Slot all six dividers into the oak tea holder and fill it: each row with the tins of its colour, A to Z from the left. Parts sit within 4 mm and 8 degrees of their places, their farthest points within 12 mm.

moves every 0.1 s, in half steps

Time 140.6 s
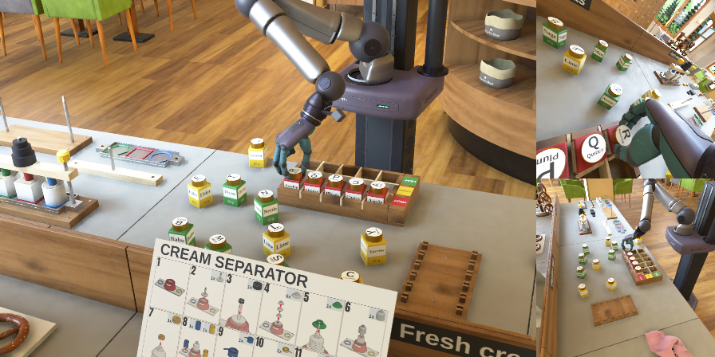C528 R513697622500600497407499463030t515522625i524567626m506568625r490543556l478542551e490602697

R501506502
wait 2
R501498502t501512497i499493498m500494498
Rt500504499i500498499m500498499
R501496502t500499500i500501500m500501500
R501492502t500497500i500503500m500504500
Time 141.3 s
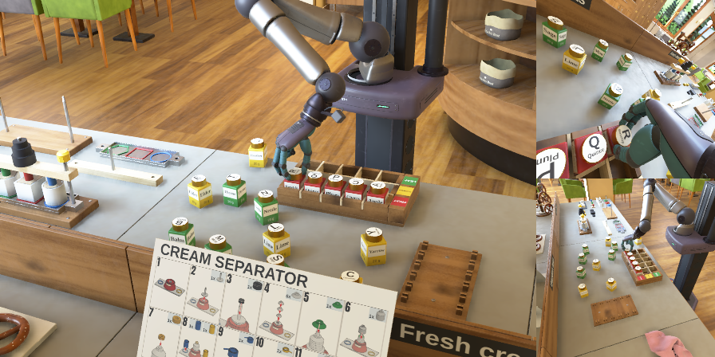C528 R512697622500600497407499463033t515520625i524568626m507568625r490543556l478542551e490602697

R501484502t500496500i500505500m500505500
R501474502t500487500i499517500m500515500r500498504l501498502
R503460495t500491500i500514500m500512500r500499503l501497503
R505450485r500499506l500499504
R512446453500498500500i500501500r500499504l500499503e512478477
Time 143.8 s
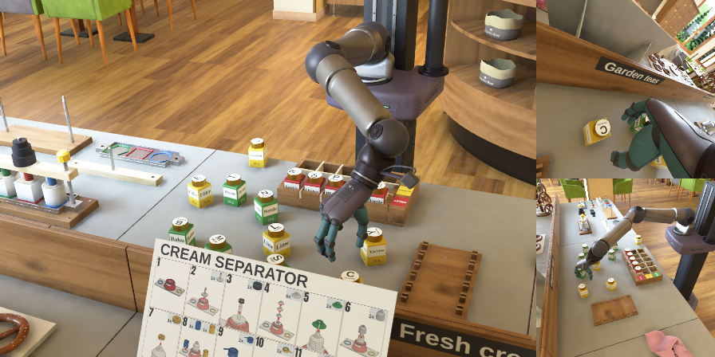C528 R535688519501600501413501451058t515511625i524583626m507583625r490540566l479539560e536625620

R509536458498498501500
R501526483
hold
hold
hold
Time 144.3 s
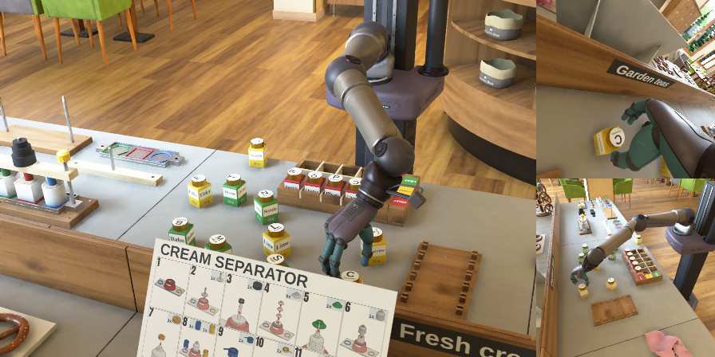C528 R537693513500600500413500450058t515511625i524583626m507583625r490540566l479539560e545631616

R498514501497500500500t500505500i500496500m500495500
R499528498
R500536500i500496500m500495500
R500528500t500504500i500494500m500495500
R500516503t500504500m500495500
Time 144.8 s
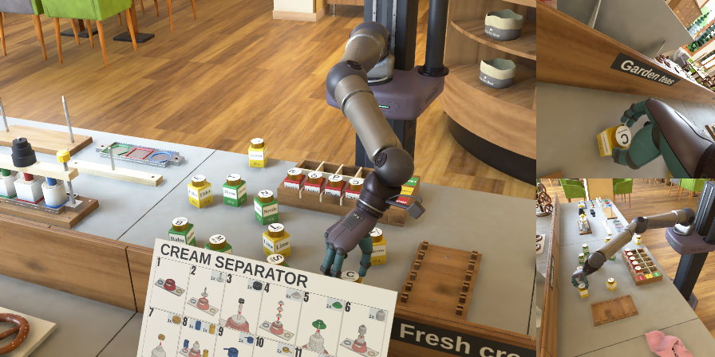C528 R537699512500600499413500450044t515517625i524576626m507576625r490540566l479539560e545634616

Rt500504500i500493500m500495500
Rt500504500i500493500m500495500
R498500504t500505500i500493500m500495500
Rt500505500i500493500m500495500
Rt500501500i500498500m500495500
Ri499499499m500494500
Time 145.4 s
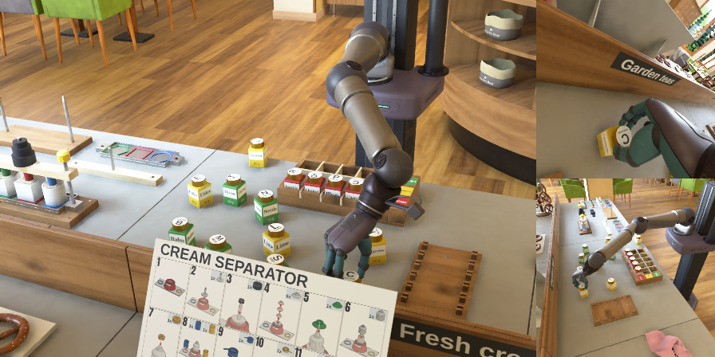C528 R536699512500600499413500450034t515520625i525569626m507568626r490540566l479539560e545634616

R500498503t500506499i499494499m500498499
R501492504t500513498i499492498m500497498r500500498l500500498
R501482504t500514497r500500497l501500497
R500462506i499493498m499495498r500500497
R501442510r500500497l501501497
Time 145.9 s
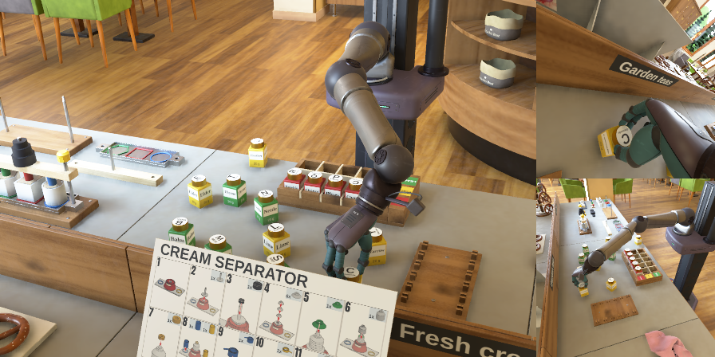C528 R537696513500600499413500450031t515521624i524566626m506568625r490540563l479539557e545633616

R508420530t502512498r500500497
R516410552500502500500r500500497l500500498
R523412581500504500500t502513498i499492498r500500497l500500498
R530424601t501514497m500494498l500501498e424424550
R534442616500504500500t501516497i499491498m500493498r500501497l500501498e425434554
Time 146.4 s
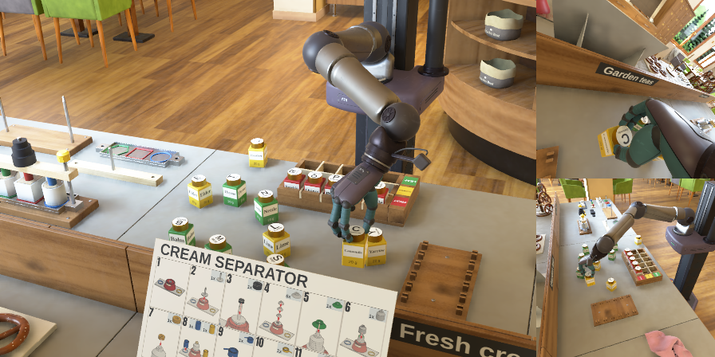C528 R541679527500600499412499452031t515521624i524566626m506567625r490540559l479540553e532617623

R537454622502504499500i499490498l500501498
R538464623502506499500t502517497
R540470625502506499500r500501499l500501499
R541478626503506500500i498491497
R539482627503506500500e467460547
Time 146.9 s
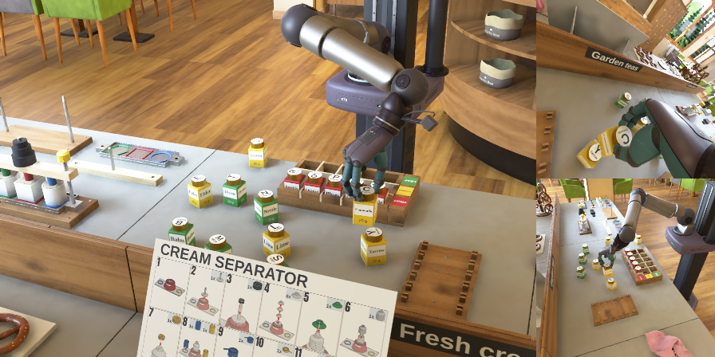C528 R549672550500600498411499455030t515521625i524566626m506567625r490542557l478542551e520604636

R539486627503506500500r499501499e471466543
R539488627502506499500e474468544
R539490627502506499500e482466540
R541492629e486470536
R541496629503506500500e489474530
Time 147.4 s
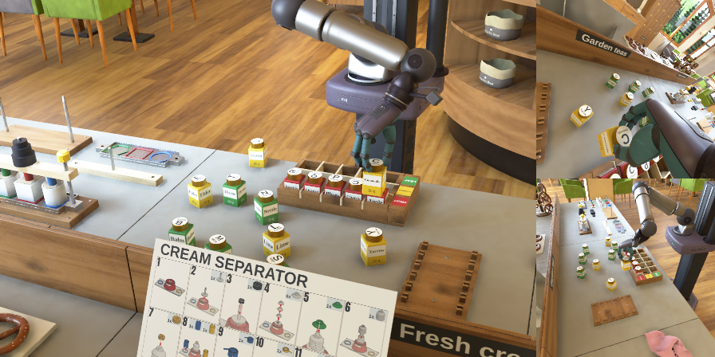C528 R558669581499600499409499459030t515521625i524566626m506567625r489542556l478542551e515596646

R541500629e502460530
R541506626503506500500e515448529
R540514625502506499500e518454521
R536530612502506499500e515480502
R530546593e511502485
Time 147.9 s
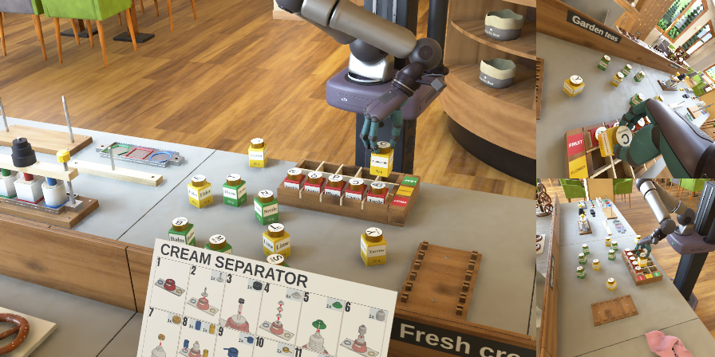C528 R567673607499600499407499463030t515521625i524566626m506567625r489542556l478542551e516588651

R518552561e510518475
R509550532
R503532513
Rt501512497i499492498m500496498r500501500
hold
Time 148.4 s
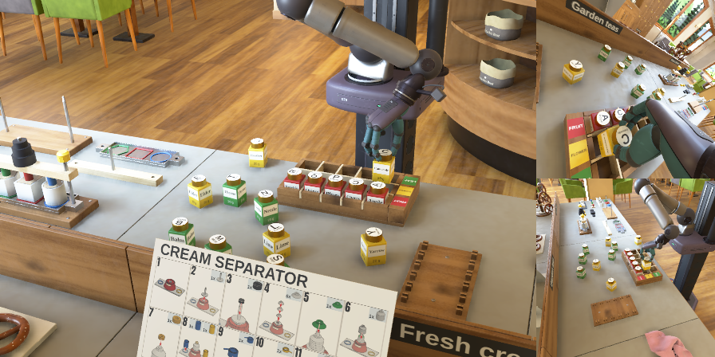C528 R569681612499600500407499463031t515521625i524566626m506567625r490543556l478542551e518591647

Rm500496499
hold
R498500501
R497510500497502500500
R497522500493502498500
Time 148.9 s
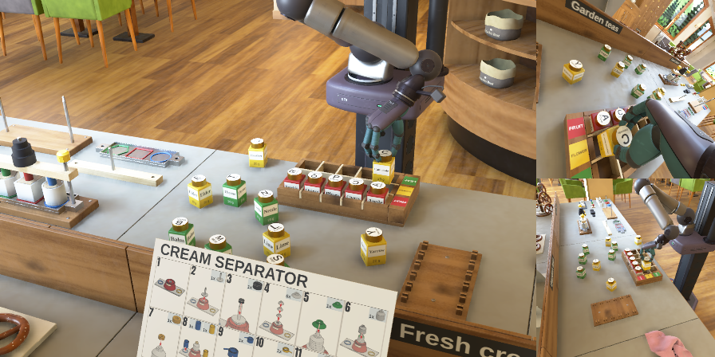C528 R568682612500600499407499464031t515521624i524566626m506567625r490543556l478542551e518591646

R500530500493502498500
R500532503
R500534503
R500538503
R498542501
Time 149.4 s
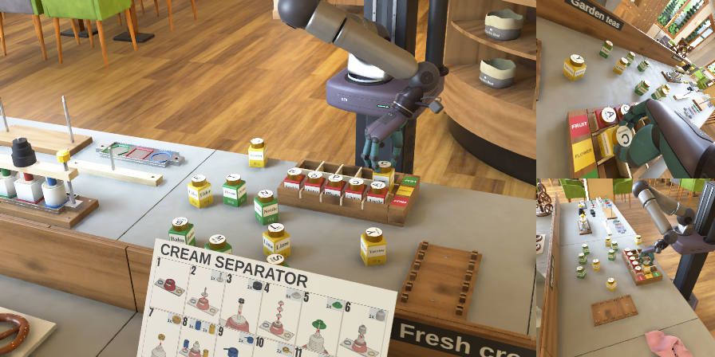C528 R568690612500600497407499464031t515521624i524566626m506567625r490543556l478542551e518595643

R498544501e503534476
R500538503
R500530503
R500516503
hold
